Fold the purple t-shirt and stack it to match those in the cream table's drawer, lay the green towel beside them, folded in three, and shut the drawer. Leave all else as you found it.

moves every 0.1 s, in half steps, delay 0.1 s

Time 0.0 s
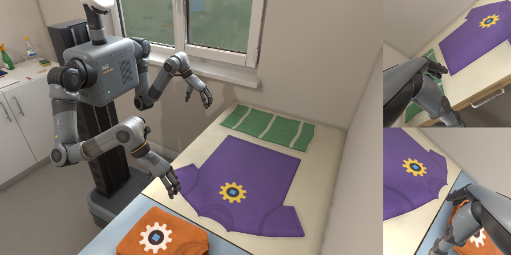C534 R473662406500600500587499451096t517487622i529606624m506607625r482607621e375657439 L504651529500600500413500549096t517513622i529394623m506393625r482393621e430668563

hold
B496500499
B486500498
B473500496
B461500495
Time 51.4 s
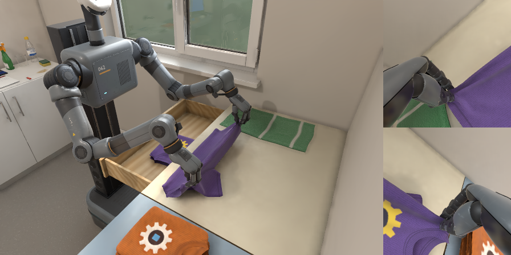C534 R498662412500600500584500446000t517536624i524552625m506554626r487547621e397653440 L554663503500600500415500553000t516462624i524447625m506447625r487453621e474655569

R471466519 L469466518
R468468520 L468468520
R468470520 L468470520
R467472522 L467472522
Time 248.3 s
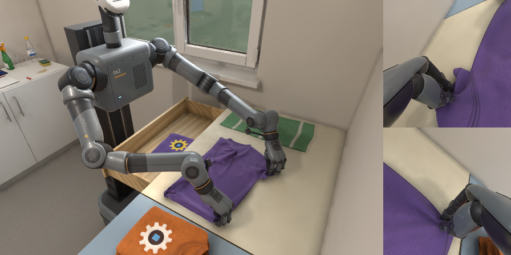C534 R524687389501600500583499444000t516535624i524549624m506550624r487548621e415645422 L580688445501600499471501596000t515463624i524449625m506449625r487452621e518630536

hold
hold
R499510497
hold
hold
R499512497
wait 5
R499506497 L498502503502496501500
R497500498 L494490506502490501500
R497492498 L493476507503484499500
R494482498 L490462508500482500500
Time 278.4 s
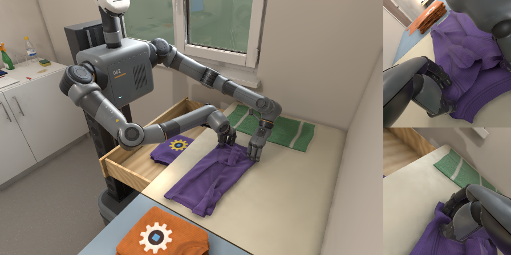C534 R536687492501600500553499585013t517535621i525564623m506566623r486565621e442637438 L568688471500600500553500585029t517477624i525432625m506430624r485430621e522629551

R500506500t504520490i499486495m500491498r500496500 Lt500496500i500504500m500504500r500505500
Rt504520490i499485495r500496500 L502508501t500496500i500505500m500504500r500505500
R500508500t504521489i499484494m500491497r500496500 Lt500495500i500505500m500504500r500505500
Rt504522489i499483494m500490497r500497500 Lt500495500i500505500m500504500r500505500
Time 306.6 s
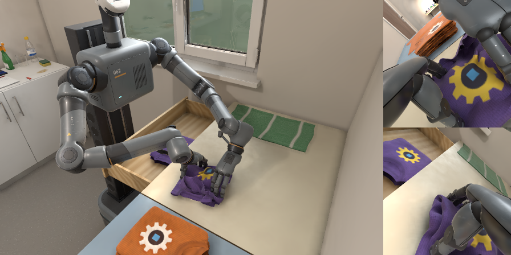C534 R497687444498600498553503585096t517491622i529606623m506607624r482607621e399638411 L527686427496600493554508584094t517509622i528404626m506393625r482393621e512635531

Lt501499500
Rt500501500 Li500499499
hold
Li500499500
Li500501501
hold
Lt500499500i500501500
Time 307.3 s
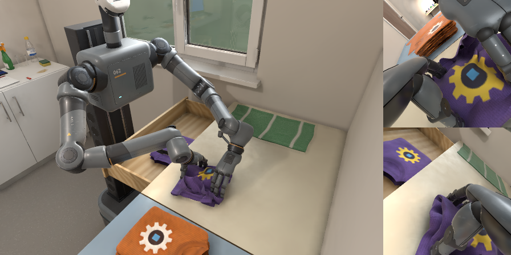C534 R497687444498600498553503585096t517491622i529606623m506607624r482607621e399638411 L527686427496600493554508584095t518509622i528402626m506393625r482393621e512635531

Rt501501500
Li500499499
hold
Rm500500501
Li500501501
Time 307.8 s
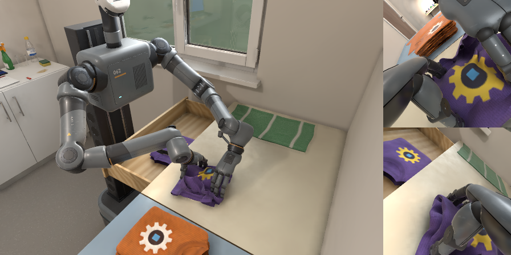C534 R497687444498600498553503585096t518492622i529606623m506607624r482607621e399638411 L527686427496600493554508584095t518509622i528403625m506393625r482393621e512635531

Li500502501
hold
Li500501500
hold
Rm500499500
Li500499500
hold
R498502499501500498500
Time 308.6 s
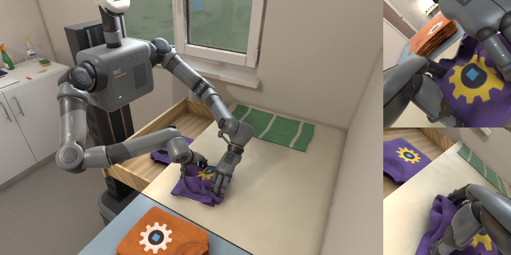C534 R497687444498600498553502585096t518492622i529606623m506607625r482607621e399638411 L527686427496600493554508584095t518509622i528403626m506393625r482393621e512635531

R498498496505502496500t500500501 Lt499499501
R495492492512502493500
R495486490516500489500
R493484488517500487500
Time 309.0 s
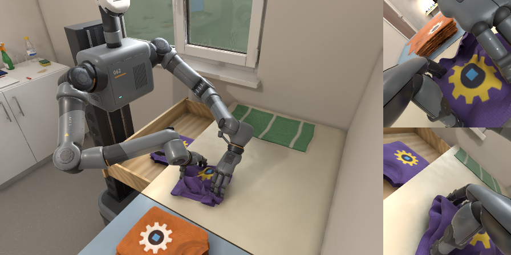C534 R496686443503600504554495584096t518491622i529606623m506607625r482607621e397638411 L527686427496600493554508584095t517509622i528403626m506393625r482393621e512635531

R494484487519500488500m500501500 Lt500499500i500499500
R491488485515500491500t499499500
R489492484512500493500t499496499
R486496481t499496499 Li500499499
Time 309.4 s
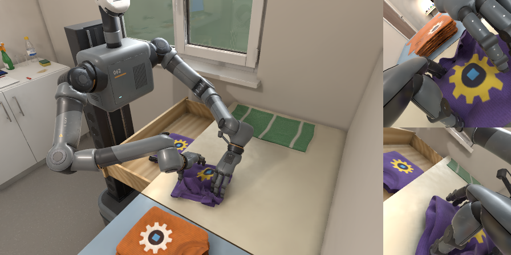C534 R494682441511598516553481583096t517491623i529606623m506607625r482607621e391639411 L527686427496600493554508584096t517509622i528402626m506393625r482393621e512635531

R484500476503500499500 Li500498499
R484502476t500498500
R484500476
R484502476
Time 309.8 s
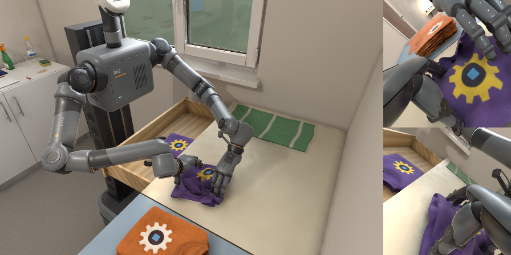C534 R491682436512598518552478583096t517487622i529606623m506607625r482607621e387638411 L527686427496600493554508584096t517509622i528400625m506393625r482393621e512635531

R483502475
R483502475 Li500501500
R483502475
R484500476 Li500501500
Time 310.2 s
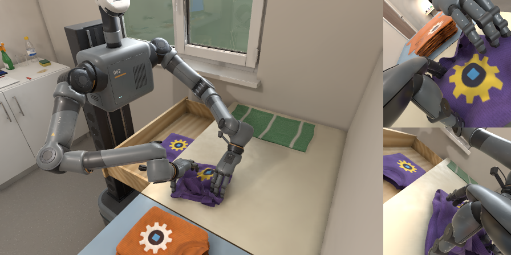C534 R487682430512598518552478582096t517487622i529606623m506607625r482607621e384637410 L527686427496600493554508584096t517509622i528401625m506393625r482393621e512635531

R484500476 Li500501501
R485500479 Li500502501
R486494481 Li500503501
R491488485
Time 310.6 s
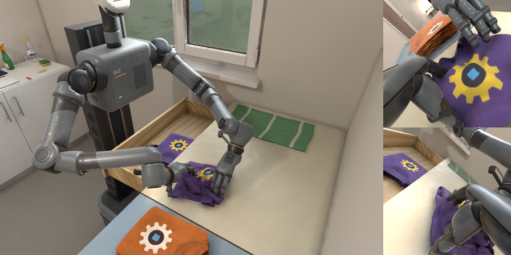C534 R484682426512598518552478582096t517487622i529606623m506607625r482607621e382636409 L527686427496600493554508584095t517509622i528402626m506393625r482393621e512635531

R495484490 Li500501500
R497484493
R498488496 Li500499500
R499492497
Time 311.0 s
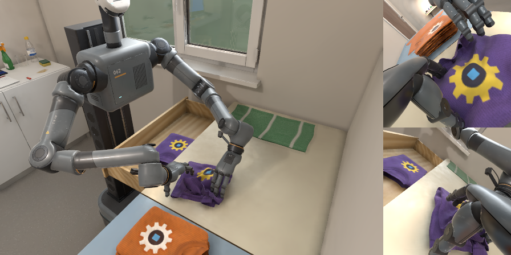C534 R483679423512598518552478582096t517487622i529606623m506607625r482607621e380634409 L527686427496600493554508584095t517509622i528403626m506393625r482393621e512635531

hold
hold
Li500500499
Li500499499
Li500498499
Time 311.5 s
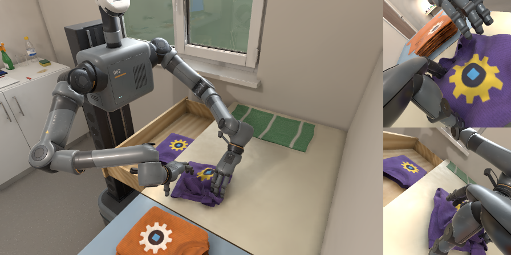C534 R482678423511598518552479582096t517487622i529606623m506607625r482607621e380634408 L527686427496600493554508584096t517509622i528402626m506393625r482393621e512635531

Li500499500
hold
Li500501500
Li500502500
hold
Li500502501
Li500503501
hold
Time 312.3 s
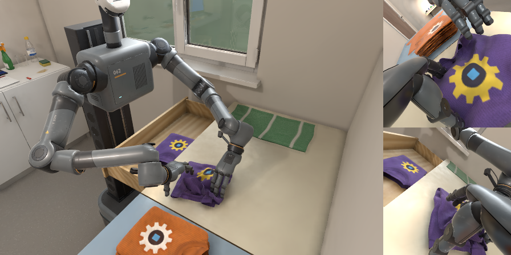C534 R482678423511598518552479582096t517487622i529606623m506607625r482607621e380634408 L527686427496600493554508584096t517509622i528402625m506393625r482393621e512635531

hold
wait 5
R494494498497500501500t500503501i499492502m500496500r500496500
R489484495496500502500t500508502i499487502m500491500r501490500 Li500502501
R481476493495500504500t500511502i499485501m500488500r501487500
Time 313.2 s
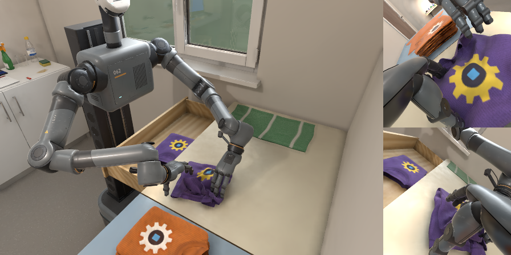C534 R482677423511598517552480583096t517488622i529602625m506605625r482604621e380634408 L527686427496600493554508584095t517509622i528404626m506393625r482393621e512635531

R476470489493500503500t500511501i499489500m500489500r501487500
R476468489493500503500t500512500i499493500m500489500r501489500 Li500501500
R476468489494500506500t500509500i500497500m500495500r501494500
R478470491494500506500t500503500i500498500m500495500r500496500 Li500499499
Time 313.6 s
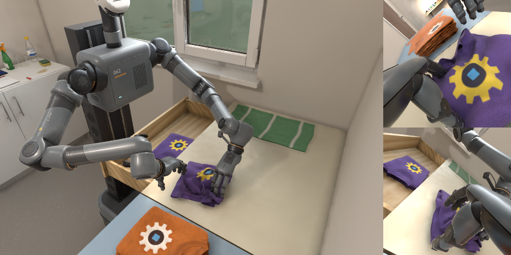C534 R476671421509599512553485583070t517503624i527588625m506591625r484589621e375629407 L527686427496600493554508584094t517509622i528404626m506393625r482393621e512635531

R481476493495500504500i500502500m500500499 Li500499499
R485482493496500502500t500507500i500497500m500497500 Li500498499
R490488494498498503500t500500499i500499500m500498500 Li500499500
R497494498t500504500 Li500501501
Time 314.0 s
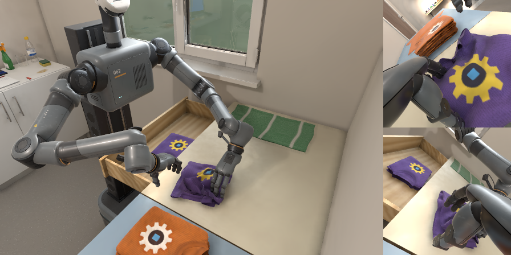C534 R472666419506599509553490584063t517508624i527586625m506588625r484586621e372625405 L527686427496600493554508584095t517509622i528402625m506393625r482393621e512635531

R501498498t501516498i499491499m500493499 Li500502501
Rt499500500i500500499m500499500
Rt500496500i500502500
hold
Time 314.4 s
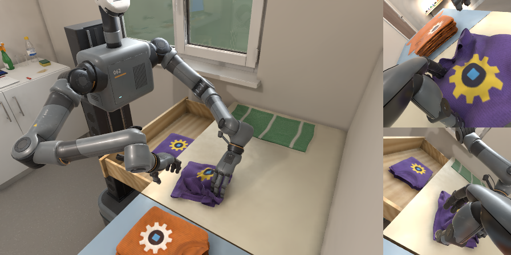C534 R472665418505599509553490584052t517514623i527582624m506584624r484586621e372625405 L527686427496600493554508584095t517509622i528403626m506393625r482393621e512635531

Rt500496500 Li500500499
hold
Li500499500
hold
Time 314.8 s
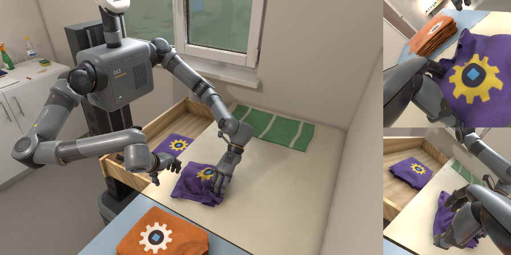C534 R472665418505599509553490584062t517508624i527586625m506586625r484586621e372625405 L527686427496600493554508584095t517509622i528403625m506393625r482393621e512635531

Li500501501
Li500502500
R500500500
Lt500499500
hold
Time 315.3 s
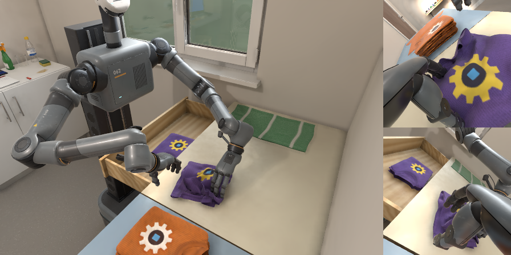C534 R472665418505599509553490584062t517508624i527586625m506586625r484586621e372625405 L527686427496600493554508584095t517509622i528403625m506393625r482393621e512635531

hold
Li500501501
Li500502501
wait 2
Li500501500
Li500500499
Li500499500
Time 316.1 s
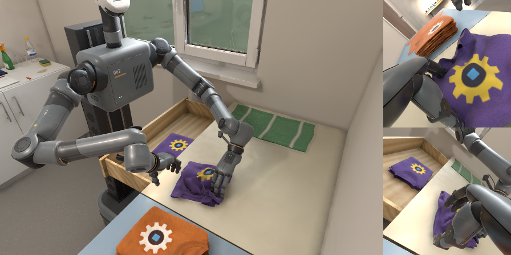C534 R472665418505599509553490584062t517508624i527586625m506586625r484586621e372625405 L527686427496600493554508584095t517509622i528404626m506393625r482393621e512635531

Li500499500
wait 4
Li500499500
hold
Li500499499
hold
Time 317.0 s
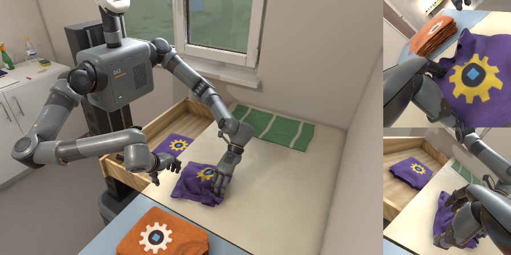C534 R472665418505599509553490584062t517508624i527586625m506586625r484586621e372625405 L527686427496600493554508584095t517509622i528402626m506393625r482393621e512635531

Li500498499
Li500499500
Li500501501
hold
hold
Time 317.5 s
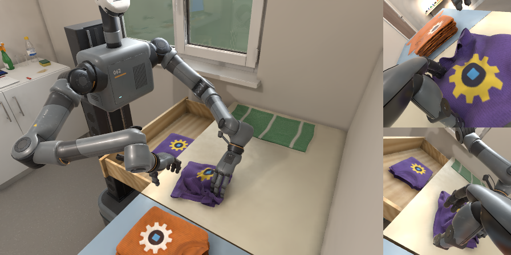C534 R472665418505599509553490584062t517508624i527586625m506586625r484586621e372625405 L527686427496600493554508584096t517509622i528401625m506393625r482393621e512635531

Li500501500
hold
Li500499500
hold
Li500499500
Li500500499
Li500499499
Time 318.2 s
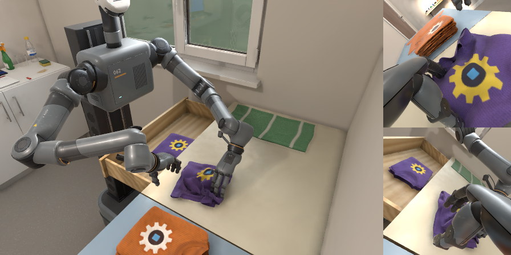C534 R472665418505599509553490584062t517508624i527586625m506586625r484586621e372625405 L527686427496600493554508584096t517509622i528401626m506393625r482393621e512635531

Li500498499
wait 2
Li500501500
hold
Li500502501
R503500502t500496500i500503500m500504500r500504500 Li500502501
R511500509499498497500t500491500i501509500m500509500r499509500
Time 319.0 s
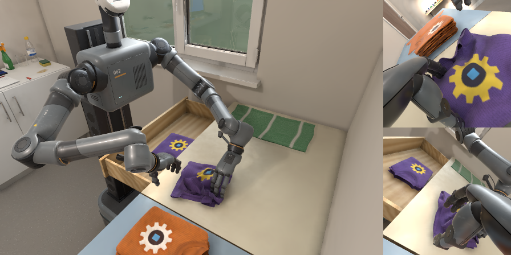C534 R472665418505599509553490584062t517508624i527586625m506586625r484586621e372625405 L527686427496600493554508584096t517509622i528401625m506393625r482393621e512635531

R520500517499496497500t500486500i501514500m500514500r499514500 Li500502500
R532498525499492497500t500488500i501512500m500512500r499512500
R540498530500490496500
R544498535500490496500e543508496
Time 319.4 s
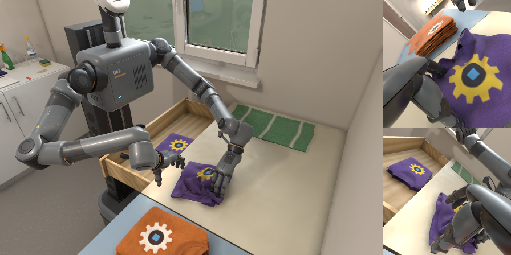C534 R476665422507599508550489586088t517494624i528600625m506599625r483599621e376626405 L527686427496600493554508584095t517509622i528403625m506393625r482393621e512635531

R542498534500490496500t500499500
R541496533499490494500 Li500502501
R540496535500490493500
R541498536502488494500
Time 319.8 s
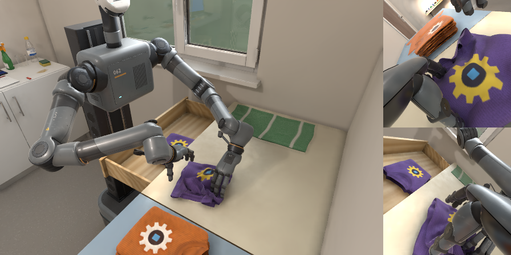C534 R485665429509599509543488590093t517492623i529602625m506601625r482602621e385629405 L527686427496600493554508584095t517509622i528403625m506393625r482393621e512635531

R542498534500490496500
R542498534500490496500 Li500501500
R543498532500490496500
R543502532499490494500 Li500500499
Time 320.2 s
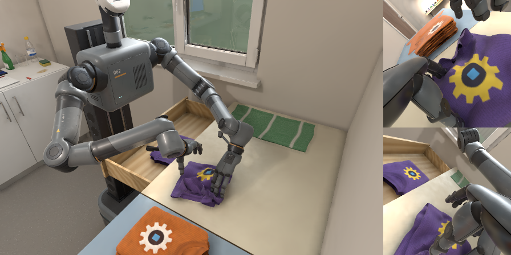C534 R494664437512599510535486593093t517492623i529602625m506601625r482602621e396631406 L527686427496600493554508584095t517509622i528404626m506393625r482393621e512635531

R541508529500494496500
R541516526
R541522521 Li500502501
R536530518 Li500503502
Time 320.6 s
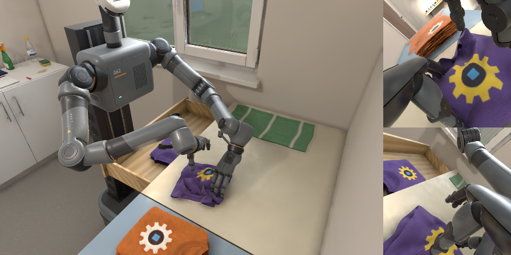C534 R504666444514598511530485594093t517492623i529602625m506601625r482602621e405633409 L527686427496600493554508584095t517509622i528403625m506393625r482393621e512635531

R526536512
R513538506 Li500502500
R503538499 Li500500499
R499530494 Li500498499
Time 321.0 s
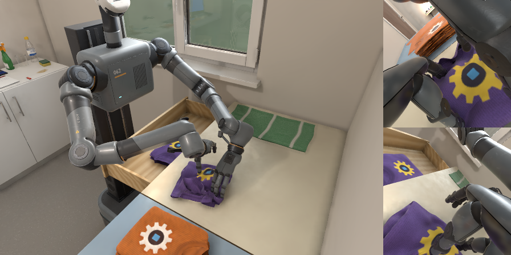C534 R509673447514598511529485594093t517492623i529602625m506601625r482602621e411635412 L527686427496600493554508584094t517509622i528405627m506393625r482393621e512635531

R499520494 Li500497499
R494510494
R489506491
R485504483 Li500501500
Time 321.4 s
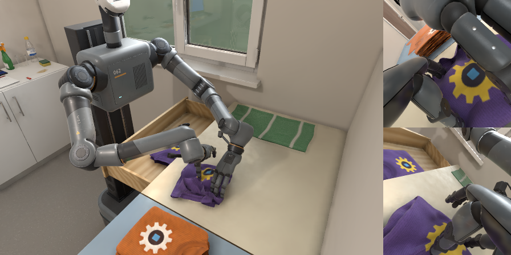C534 R509678446514598511529485594093t517492623i529602625m506601625r482602621e410637413 L527686427496600493554508584095t517509622i528402625m506393625r482393621e512635531

R482504479
R481502478 Li500502501
R479502477 Li500502501
R478504479
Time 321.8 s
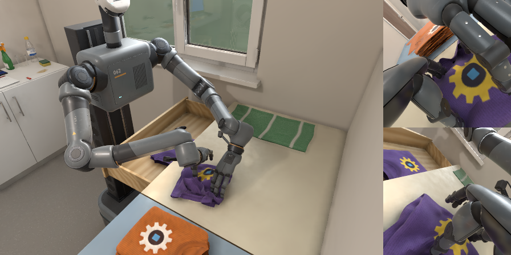C534 R505678442514598511530485594093t517492623i529602625m506601625r482602621e406636411 L527686427496600493554508584095t517509622i528403625m506393625r482393621e512635531

R480504480500498500500
R481504478
R480504480
R479504482 Li500500499
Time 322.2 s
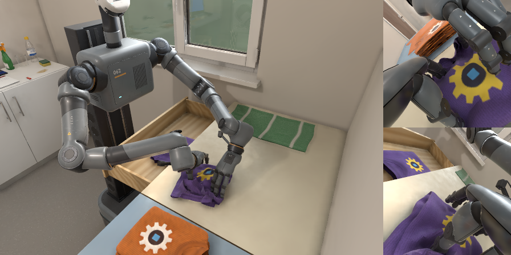C534 R501679437515598511529485595093t517492623i529602625m506601625r482602621e401636410 L527686427496600493554508584095t517509622i528404626m506393625r482393621e512635531

R477504483 Li500499500
R477506483
R477506481 Li500501500
R477504481e477492492 Li500501500
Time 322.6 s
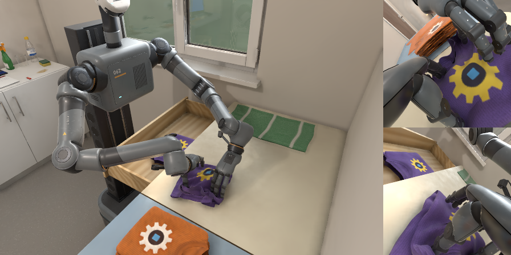C534 R496680433514598511529485595093t517492623i529602625m506601625r482602621e397636409 L527686427496600493554508584095t517509622i528403626m506393625r482393621e512635531

R477504483e478490491
R477504483e480494494 Lt500498500
R477504481
R478504479 Lt500498501
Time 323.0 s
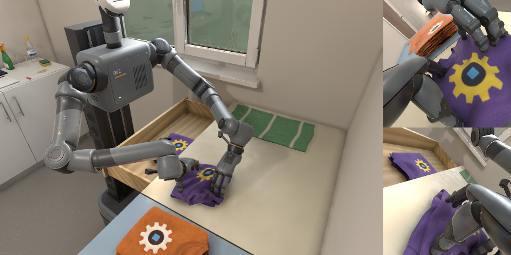C534 R491681429514598511529485595093t517492623i529602625m506601625r482602621e392634408 L527686427496600493554508584095t517509622i528403626m506393625r482393621e513635531

R480504480
R480502483
R482496484
R487486487 Lt500499500
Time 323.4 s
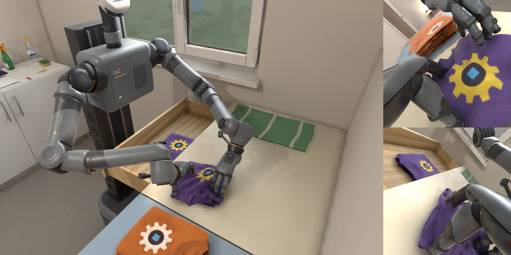C534 R486682425514598511529485595093t517492623i529602625m506601625r482602621e388634407 L527686427496600493554508584095t517509622i528403626m506393625r482393621e513635531

R491480492
R495478497
R497480498
R498484496
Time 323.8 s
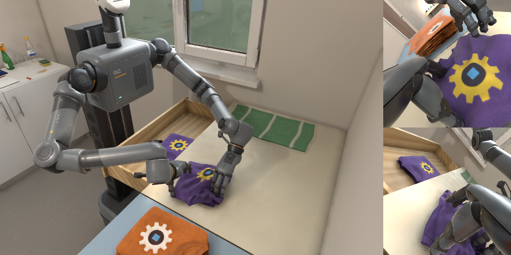C534 R483678423514598511529485595093t517492623i529601625m506601625r482602621e386632406 L527686427496600493554508584095t518509622i528403626m506393625r482393621e513635531

R499488497 Li500501500
hold
hold
hold
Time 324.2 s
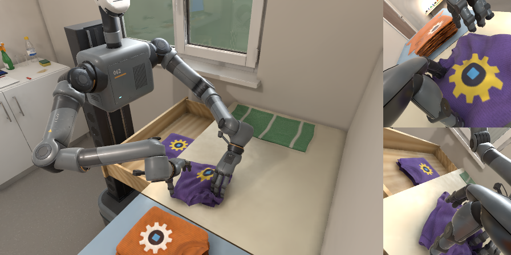C534 R483675422514598511529485595093t517492623i529601625m506601625r482602621e385631406 L527686427496600493554508584094t517509622i528403626m506393625r482393621e513635531

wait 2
R500500500 Li500501501
Li500502501
hold
Li500501500
hold
Li500499499
Li500499499
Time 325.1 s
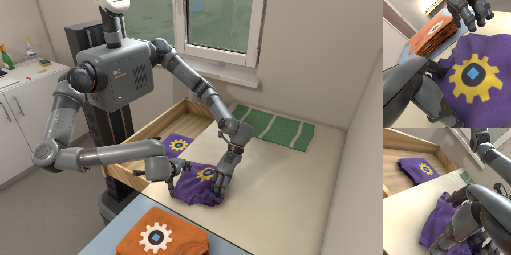C534 R483675423514598511529485595093t517492623i529601625m506601625r482602621e385631406 L527686427496600493554508584094t517509622i528404626m506393625r482393621e513635531

Li500498500
Li500499500
hold
Li500501500
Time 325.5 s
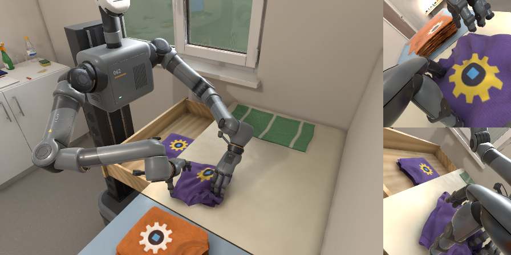C534 R483675423514598511529485595093t517492623i529601625m506601625r482602621e385631406 L527686427496600493554508584095t517509622i528402625m506393625r482393621e513635531

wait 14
Li500501500
hold
hold
hold
hold
hold
Li500501500
hold
L500502500501498498500i500502501
L498500499502498494500i500502501
L497496498503498488500
L497490498506498483500
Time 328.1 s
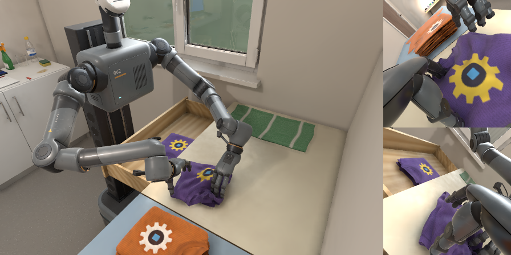C534 R483675422514598511529485595093t517492623i529601625m506601625r482602621e385631406 L527686427499600495553505585094t517509622i528404626m506393625r482393621e513635531

L495486497507498481500i500501500
L493486496508498479500t499503500
L493488496507498478500t499504500i500499500
L495488497507498478500
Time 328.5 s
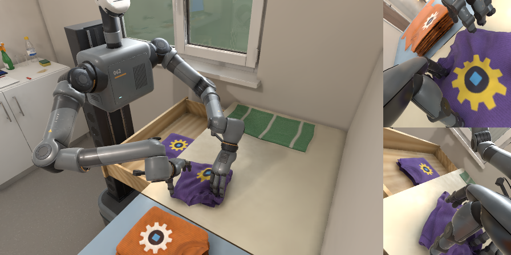C534 R483675422514598512529485595093t517492623i529601625m506601625r482602621e385631406 L526683426514599500552492585095t517510622i528405626m506393625r482393621e514634531

L494488494506498483500t500502500i501492499
L492492486505498489500i501491498
L490496479503500492500i501492498
L489500476
